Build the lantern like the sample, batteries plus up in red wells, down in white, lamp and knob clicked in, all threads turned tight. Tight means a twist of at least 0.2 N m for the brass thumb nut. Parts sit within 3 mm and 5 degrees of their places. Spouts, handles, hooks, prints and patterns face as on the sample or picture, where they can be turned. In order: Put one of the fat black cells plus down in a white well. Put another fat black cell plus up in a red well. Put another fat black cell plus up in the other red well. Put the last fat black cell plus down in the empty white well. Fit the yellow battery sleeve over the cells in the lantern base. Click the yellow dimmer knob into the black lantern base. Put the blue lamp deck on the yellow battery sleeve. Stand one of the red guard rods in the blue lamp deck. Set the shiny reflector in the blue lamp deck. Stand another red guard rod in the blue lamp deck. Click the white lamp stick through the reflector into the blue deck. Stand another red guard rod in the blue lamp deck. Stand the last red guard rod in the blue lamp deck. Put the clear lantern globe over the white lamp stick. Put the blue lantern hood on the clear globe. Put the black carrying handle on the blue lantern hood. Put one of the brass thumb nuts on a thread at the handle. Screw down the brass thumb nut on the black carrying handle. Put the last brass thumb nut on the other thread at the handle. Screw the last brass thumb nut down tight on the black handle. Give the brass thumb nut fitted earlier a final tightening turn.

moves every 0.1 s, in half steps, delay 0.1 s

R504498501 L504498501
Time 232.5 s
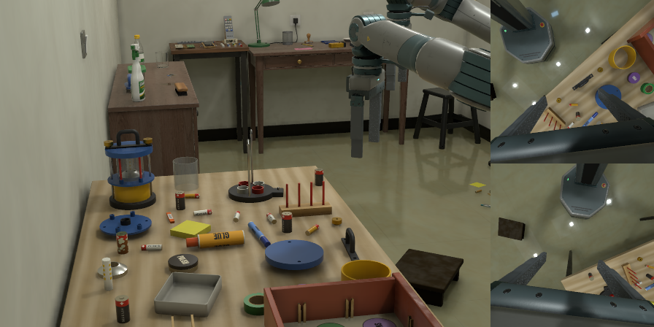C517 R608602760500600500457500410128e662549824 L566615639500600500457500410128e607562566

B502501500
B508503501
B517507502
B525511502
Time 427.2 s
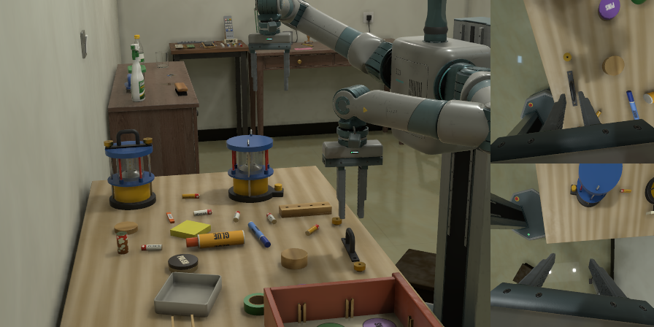C517 R517610794500600500400500509085e543558874 L557653628500600500400500495032e623588575

hold
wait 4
L501498503
L500498504
hold
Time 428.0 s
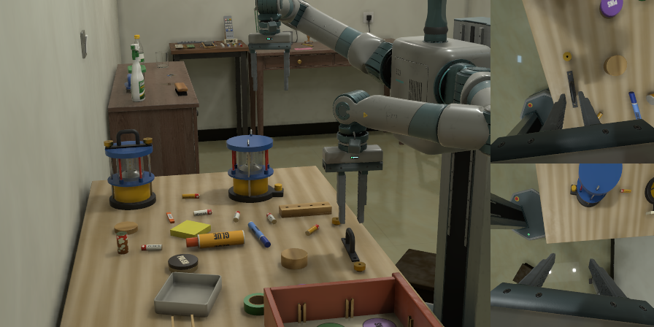C517 R517610794500600500400500509085e543558873 L557655628500600500400500495032e623589575

hold
hold
L501510503
L500522504500498500500
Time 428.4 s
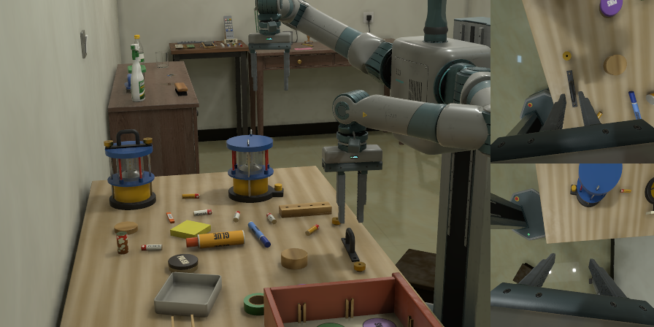C517 R517610794500600500400500509085e543558873 L557655628500600500400500495032e623589575

L502536505
L500542504
L501542503
L502534501
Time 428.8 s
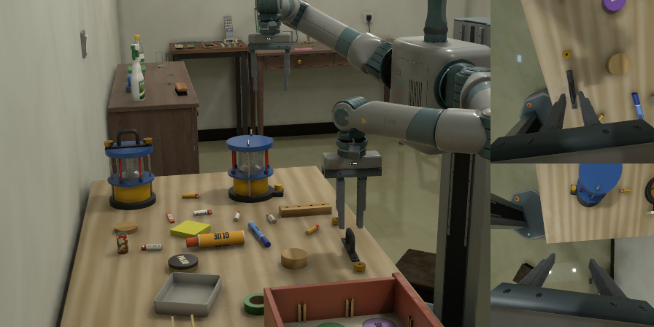C517 R517610794500600500400500509085e543558873 L557660629500600500400500494032e622591575

L502522501
hold
hold
L502500501500500500468
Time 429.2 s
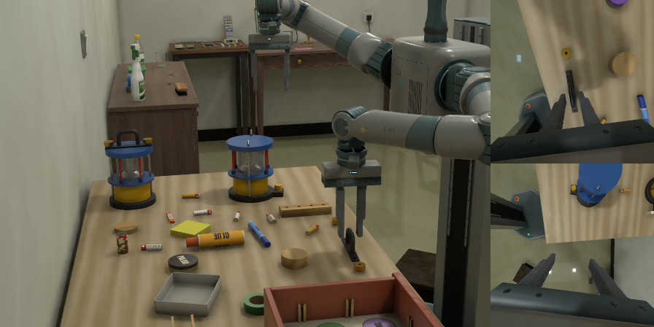C517 R517610794500600500400500509085e543558873 L557665629500600500400500494032e622593575

hold
hold
hold
hold
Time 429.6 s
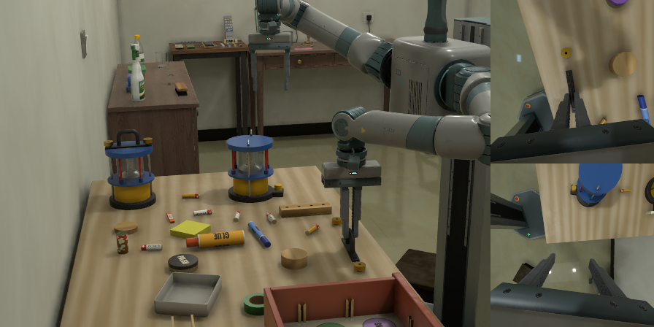C517 R517610794500600500400500509085e543558873 L557665629500600500400500494011e622593575

hold
L502486501
L502468501
L502436501
L502404501e497460501
L502372501e495448502
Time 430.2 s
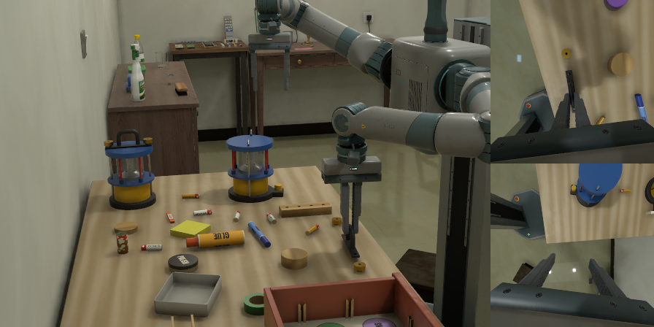C517 R517610794500600500400500509085e543558873 L557661629500600500400500494011e622591575

L499348504e488440504
L494338515e473434509
L485338528e453428516
L470352555498502499500
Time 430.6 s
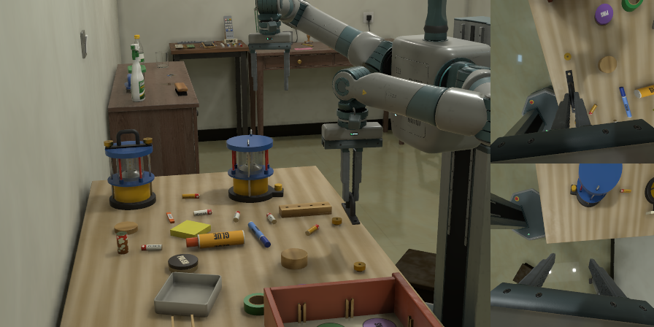C517 R517610794500600500400500509085e543557874 L556639630500600501400500494011e621582576

L456374582498504499500
L439408609500506500500
L427438629500506500500
L420466643500506500500e354448579
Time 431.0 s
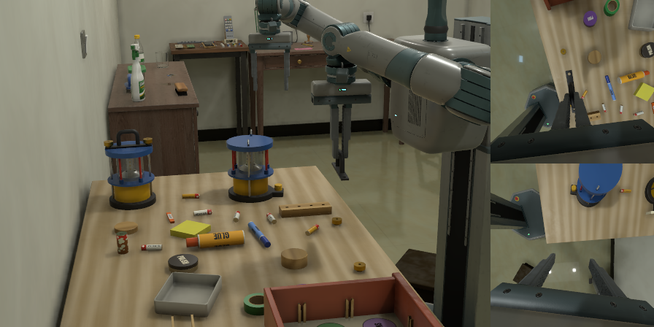C517 R517610794500600500400500509085e543557874 L550617640500600500400500496011e607571581

L417482650502506501500
L414490651501506503500
L414494651501506503500
L414494651501506503500
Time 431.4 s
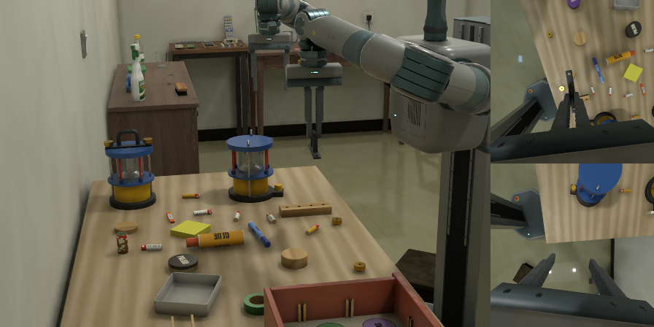C517 R517610794500600500400500509085e543557874 L537613664501600500400501499011e583563596

L414494651502506501500e379480625
L414494651502506501500e389480633
L414494651501506503500e400480639
L414494651501506503500
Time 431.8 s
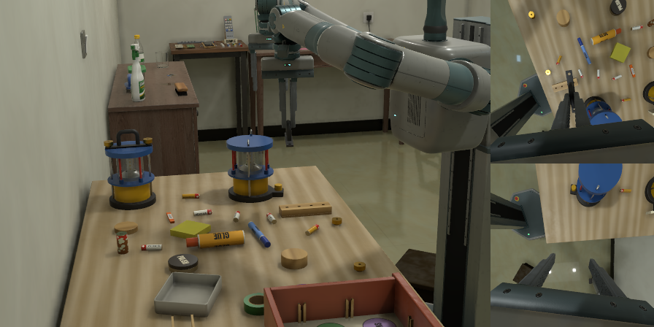C517 R517610794500600500400500509085e543557874 L522612688501600500400501502011e563559616

L415496650501506503500
L417500644501506503500
L423506633501506503500e439504642
L438514607
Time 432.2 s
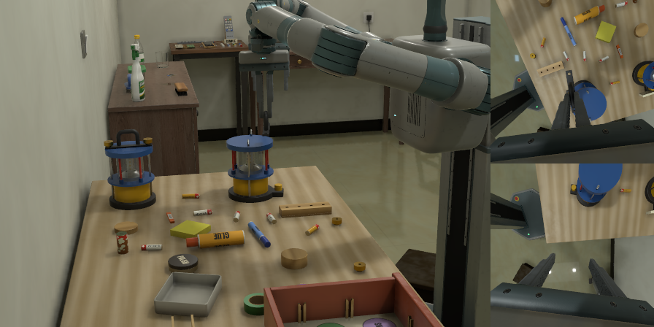C517 R517610794500600500400500509085e543557874 L509612713501600500400501506011e549557640

L455522579501504503500
L472526545
L487524518
L496516505
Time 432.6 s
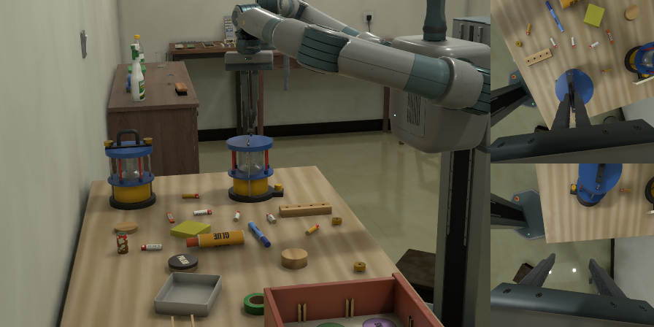C517 R517610794500600500400500509085e543557873 L500615729501600500400501508011e543559656

hold
L503502499
hold
hold
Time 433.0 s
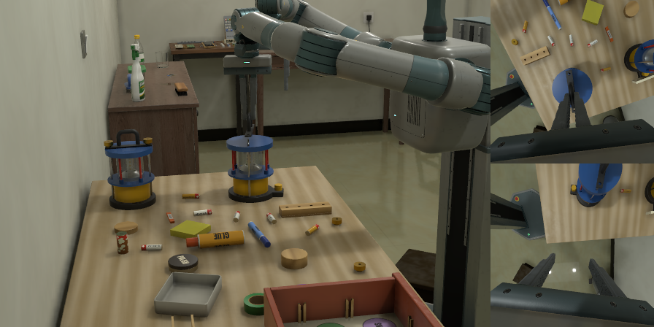C517 R517610794500600500400500509085e543557873 L499617729500600500400500508011e542560657

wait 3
L503498497
L504498495
hold
hold
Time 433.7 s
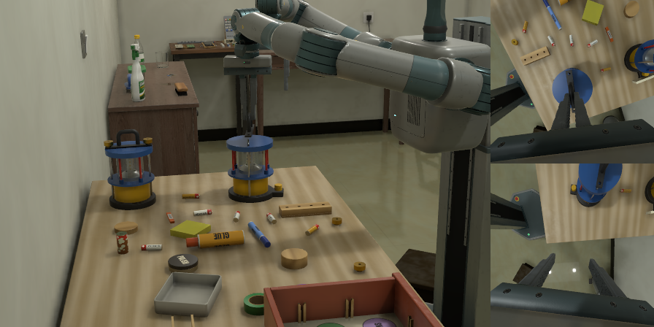C517 R517610794500600500400500509085e543557874 L499617729500600500400500508011e542560656

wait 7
L503500499
L502502501
L501508503
L501510503
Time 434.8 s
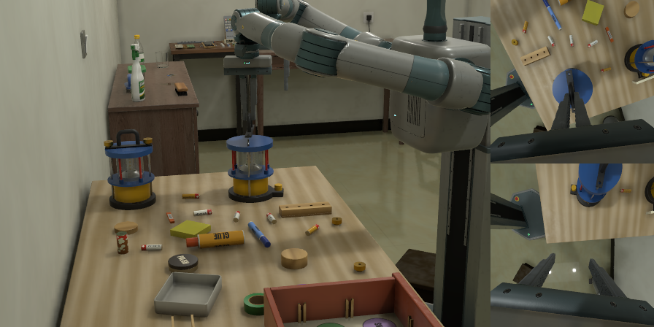C517 R517610794500600500400500509085e543557874 L499617729500600500400500508011e542561656

L502512501
L503512499
L503514499
L503514499
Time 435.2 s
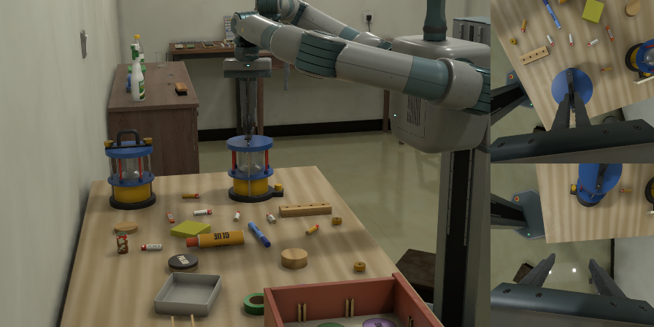C517 R517610794500600500400500509085e543557874 L499619730500600500400500508011e542562656

L503514499
L503512499
L503512497
L503512497
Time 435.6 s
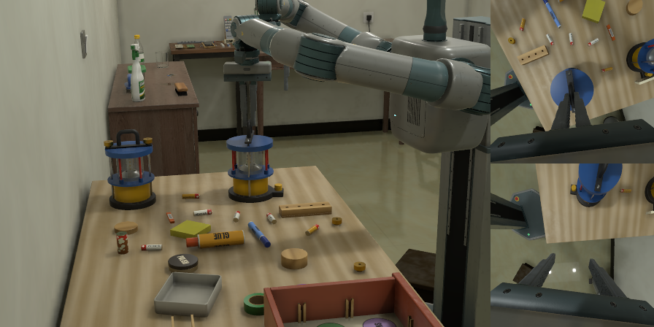C517 R517610794500600500400500509085e543557874 L499622730500600500400500508011e542563656

L503512499
L503512499
L503510499
L503498499
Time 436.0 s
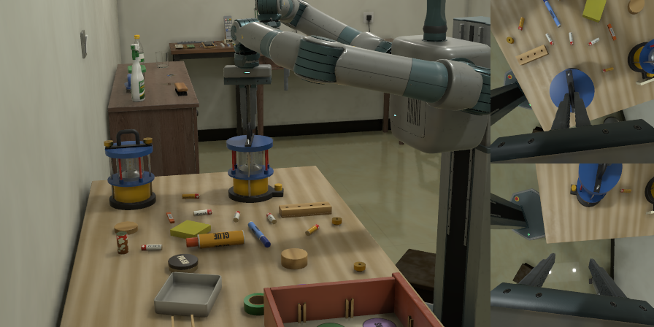C517 R517610794500600500400500509085e543557874 L499624729500600500400500508011e541565656

hold
hold
hold
hold
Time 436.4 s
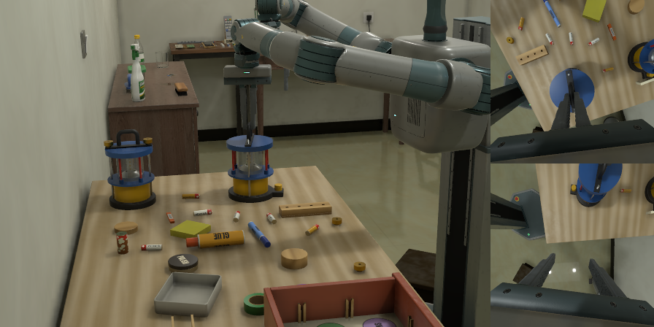C517 R517610794500600500400500509085e543557874 L499624729500600500400500508011e541565656

hold
L503498499500500500514
hold
hold
hold
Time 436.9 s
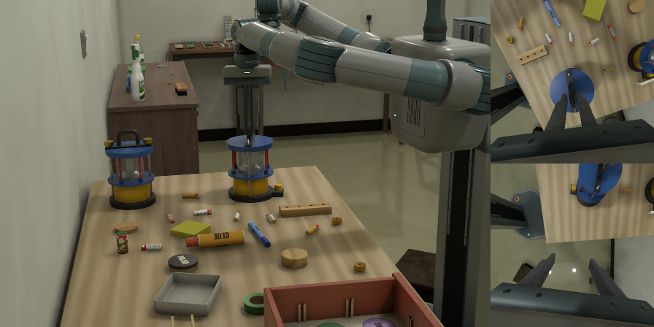C517 R517610794500600500400500509085e543557874 L499624729500600500400500508025e541565656

R503498497 L504496500
R507500488500498500500 L504484500
R511506472500496500496 L506468496
R519514445500492500500 L508442484
R527520418500486500495 L517424468
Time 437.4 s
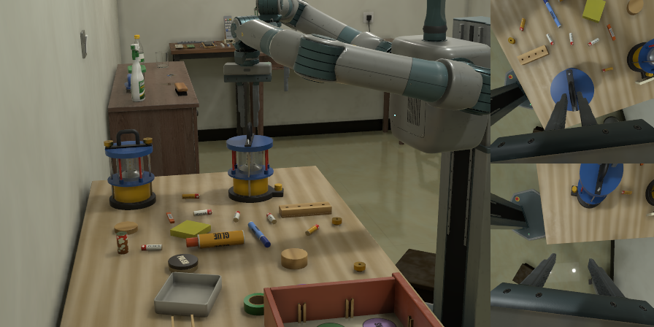C517 R517610792500600500400500507081e542556873 L499621729500600500400500508025e542564656

R537528388500482500500e440460417 L531420437
R544534369500478500496e430454392 L546430406500500500503
R547538355500478500500e424454373 L559452375e552478385
R549538350500476500495e424460357 L570474356e562492365
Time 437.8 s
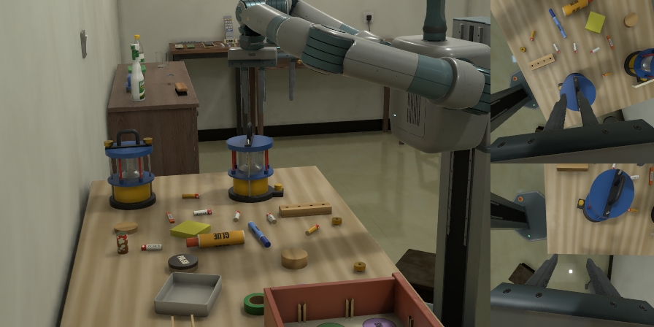C517 R522615775500600500400500497072e533551861 L504610719500600500400500508028e545558649

R550540348498476499500e426468346 L574490346e572504356
R550540348498476499495e432476337 L577496343e580514357
R550540348497476501500e440484332 L578498341e589518363
R550540346497476501496e449492326 L578500341498500499503e598522368
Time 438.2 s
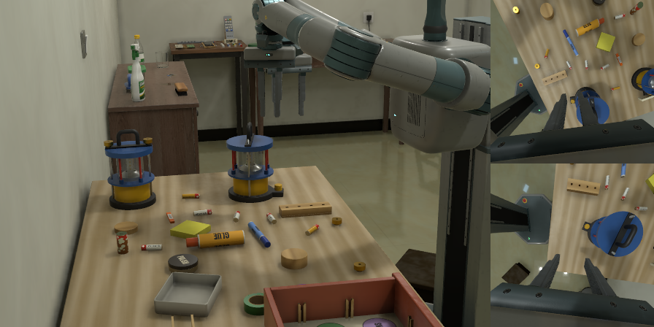C517 R529622750500600501401500484062e521544837 L515608695499600500400499508028e556557626

R550540346497474501500e459500322 L578500341e614504375
R550540346498474499495e468508321 L578500341e624500383
R550540348498474499500e478516322 L577498343e629506391
R550540348498476499496e489522327 L577498343501500498503e628522399
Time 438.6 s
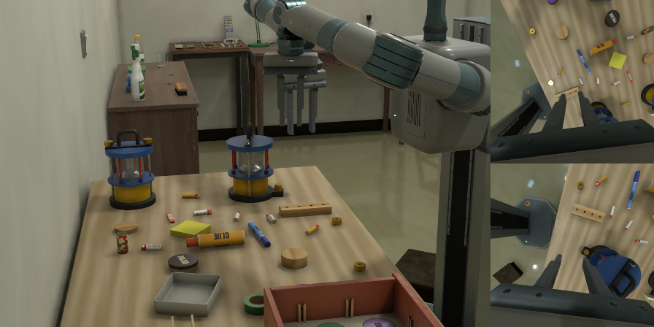C517 R537629725500600501404500471053e513542808 L526608669499600500400499508031e574558605

R549542350497476501500e498528330 L577498343e629532408
R547542349497476501495e508532334 L576498345e629538419
R549542350497476501500e516538339 L576498345e630538430
R546542351498476499496e525544345 L576500347498500499503e629540438
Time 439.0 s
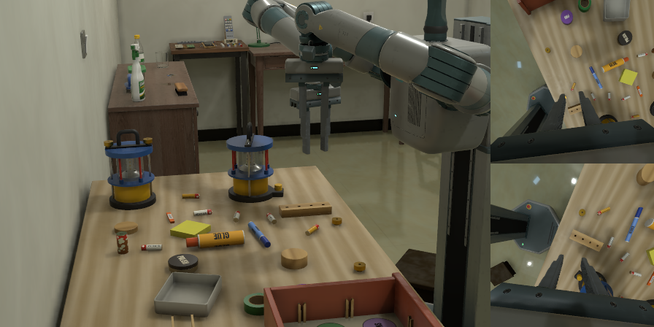C517 R544636701500600501409500458044e512546779 L538608643500600501400500508034e596562588

R545552359498476499500 L576504347e627542448
R541564370498478499500 L575514349e622548457
R533584397497482501500 L571536360e619550464
R523598423497488501500 L563562374
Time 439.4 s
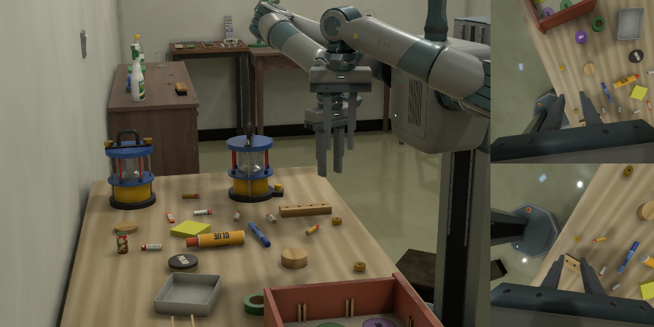C517 R551645678501600501416501446040e517553754 L550609618500600501400500508037e617569579

R513598456497492501500 L550598402
R504588478 L536626428
R500564494 L523648457
R500540500 L512660479
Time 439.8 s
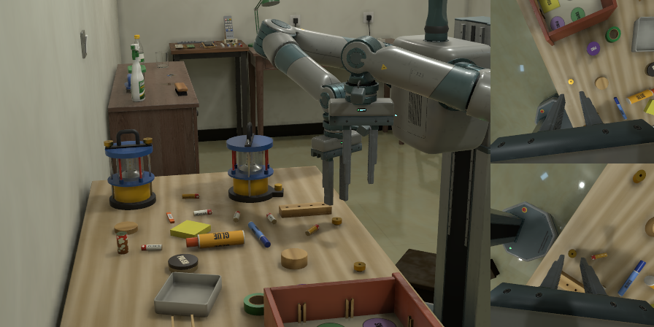C517 R553660670500600501418501443040e519564743 L557625601500600501400500508037e633578574

R501518503 L507662492
L504654500e518538498
R501502503 L504634501
L503608503
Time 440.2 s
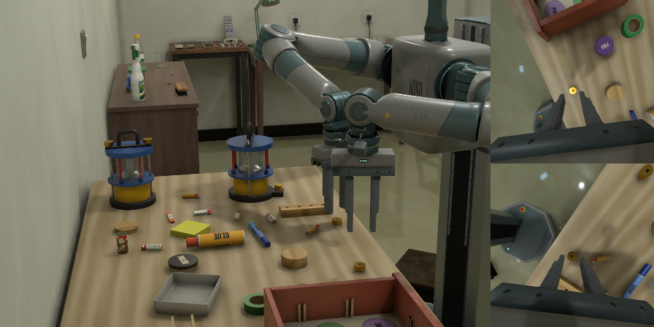C517 R553664670500600500418500442040e519567742 L558651599501600500400500508037e639587574

L501574503
L501546503
hold
hold
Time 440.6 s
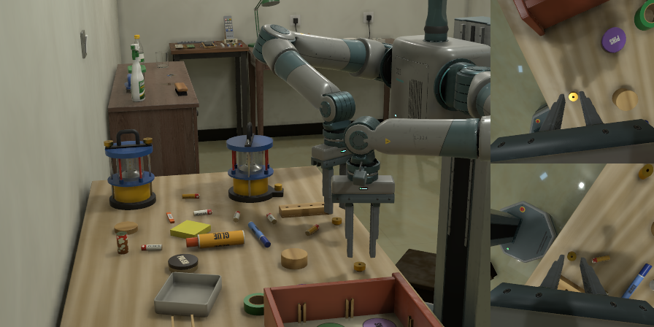C517 R553664670500600500418500442040e519567742 L558664599500600500400500508037e639590573

L501500503
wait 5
R500498506 L500496506
hold
hold
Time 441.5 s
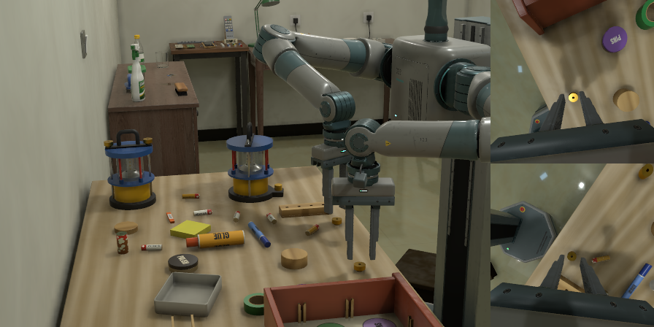C517 R553664670500600500418500443040e519567742 L558665599500600500400500508037e639591573

hold
hold
R500516506
R498534510
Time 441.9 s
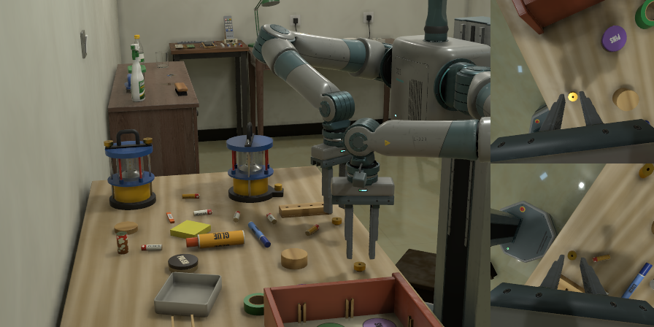C517 R553664670500600500418500443040e518567742 L558665600500600500400500508037e639591573

R498546510
R500546506
R500532504
L501498503
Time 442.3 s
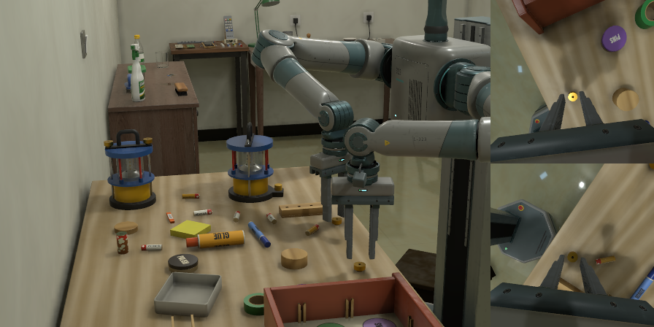C517 R553671671500600500418500443040e518571742 L558665600500600500400500508037e639591573

R501504503
R501500503500500500460
hold
hold
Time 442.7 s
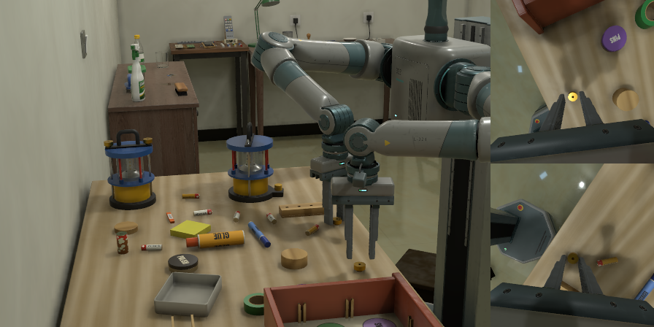C517 R553672671500600500418500443024e517572741 L558665600500600500400500508037e639591573

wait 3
R502486501
R502470501
R501436503
R501404503
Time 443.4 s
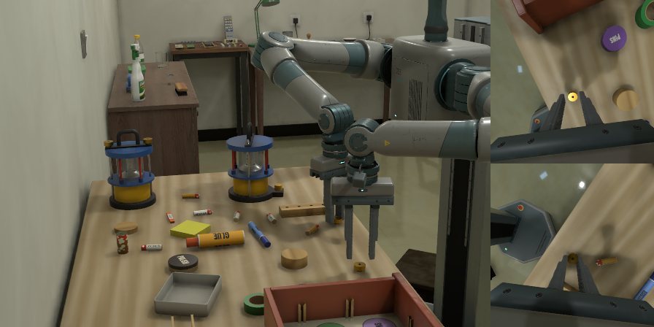C517 R553671671500600501418501443023e518572742 L558665600500600500400500508037e639591573

R500372504e509422523
R501348503
R500334504
R498328510500500500500
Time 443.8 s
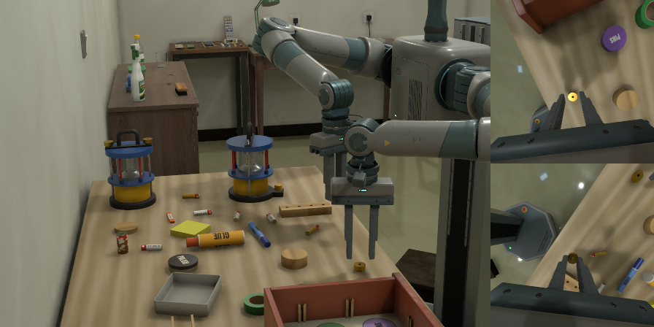C517 R553653671500600500418500443023e519561745 L558665600500600500400500508037e639591573

R487332523500498500500
R474342539500496500500
R453366566500492500500
R435392591500490500500e479456605
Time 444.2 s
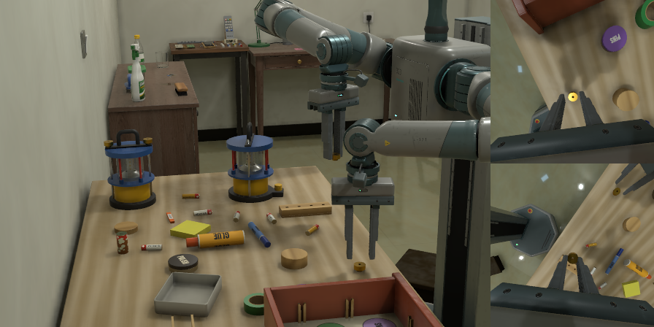C517 R551626673500600500419500442023e520546753 L558665600500600500400500508037e639591573

R418426614500486500500e467476626
R406452629500484500500e462494640
R400474637502484501500
R397486641502484501500
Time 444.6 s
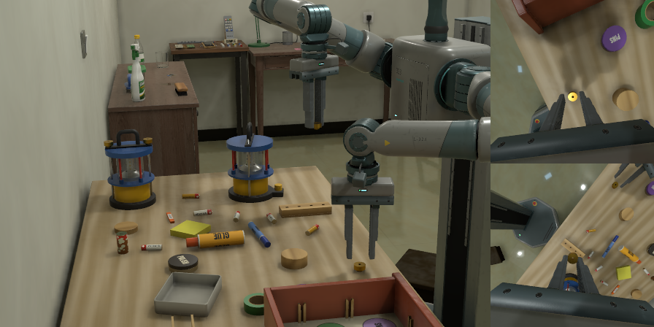C517 R539612689500600499423499436023e516541772 L558665600500600500400500508037e639591573

R396492642502484501500
R396494642502484501500e479534644
R396494642502484501500e489534641
R397494641502484501500e497534636
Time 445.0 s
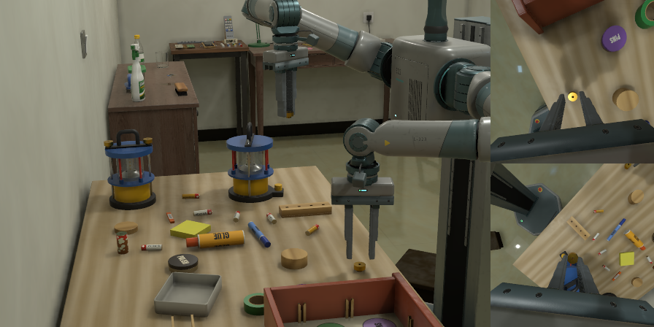C517 R522610712500600499429500430023e511545797 L558665600500600500400500508037e639591573

R401498636502484501500e502538625
R407504627502484501500e507538612
R424514604502488501500
R444522579502492501500
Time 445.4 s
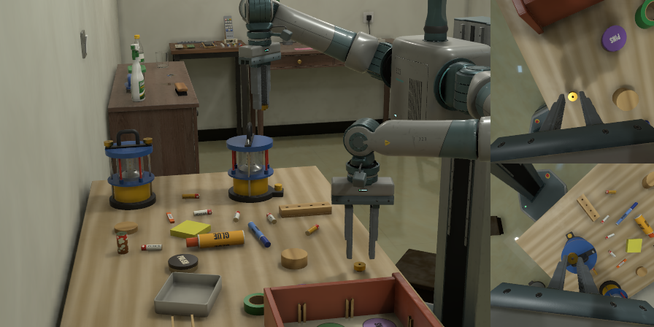C517 R506610734500600499436500423023e511551819 L558665600500600500400500508037e639591573

R468526545
R484524524
R496516509500498500500
hold
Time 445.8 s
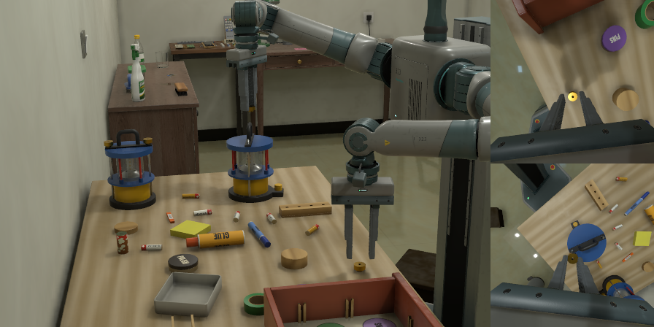C517 R499614744500600500438500421023e512556827 L558665600500600500400500508037e639591573

hold
hold
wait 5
R503512503
R503524503
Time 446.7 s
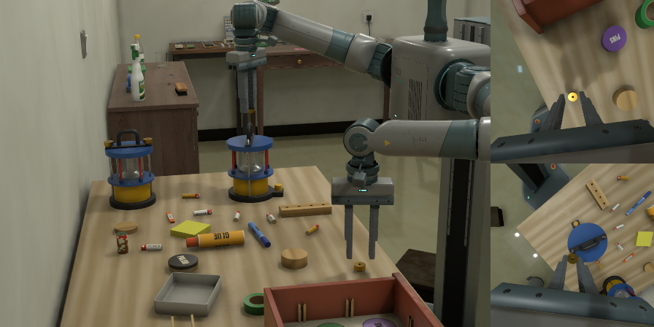C517 R499615744500600500439500421023e512556828 L558665600500600500400500508037e639591573

R503540503
R503548503
R503550503
R501542503
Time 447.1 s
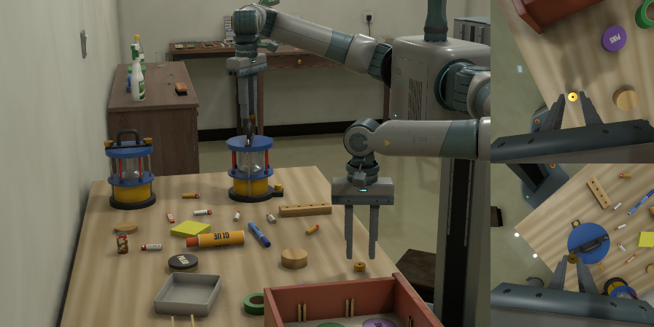C517 R499620744500600500439500421023e511559828 L558665600500600500400500508037e639591573

R501526503
R501512503
hold
hold
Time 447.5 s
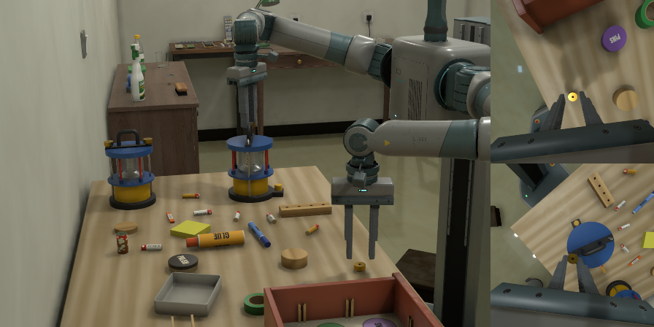C517 R499626744500600500439500421023e510562828 L558665600500600500400500508037e639591573

hold
R501500503
R501506503
R501510503
R501514503
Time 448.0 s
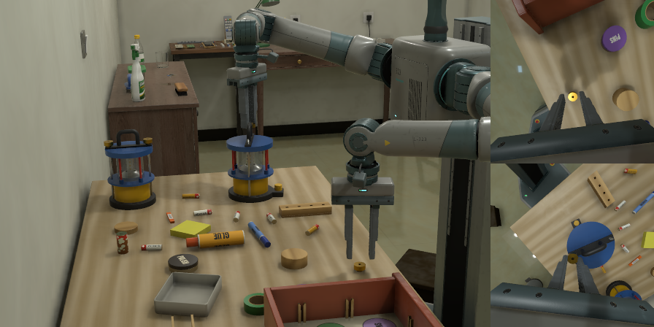C517 R499627744500600500439500421023e510563828 L558665600500600500400500508037e639591573

R501514503e499502497
R501514503
R502512501
R504512501
